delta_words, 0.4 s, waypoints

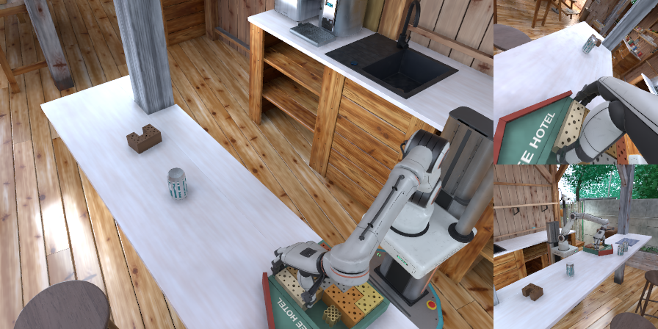R 146 1059 615, -1 100 -1, -59 0 81, 112, tips 22 1 177, 33 134 178, 9 134 178, -14 60 80, -31 59 72. Base. Camera 1133, 1 69 73, 100 -1 0

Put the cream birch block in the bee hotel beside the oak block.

R right 1 down 1 tipaway 0 open 3t500499500i500501500m500502500r500499500l501500500 B500500500
